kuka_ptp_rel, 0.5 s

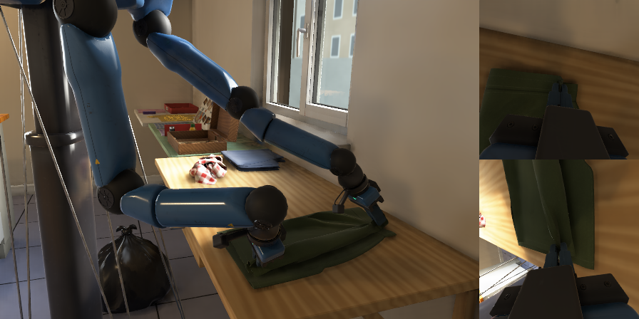R joints 19 3 97 39 -111 -37, 430 -200 845, -3 62 -78, 48 -68 -56, 8. L joints -20 50 21 -34 -45 61, 764 66 839, 58 21 -79, 38 -92 3, 4. Torso joints 696. Base. Camera 426 -964 1264, -6 97 -25, 100 7 2

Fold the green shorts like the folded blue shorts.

R: PTP_REL {A1 0.41, A2 0.86, A3 -2.61, A4 0.39, A5 0.12, A6 -1.00}
R: GRIP(4.6)
L: PTP_REL {A1 -0.17, A2 0.70, A3 -2.29, A4 -1.81, A5 1.73, A6 2.20}
L: GRIP(0.0)
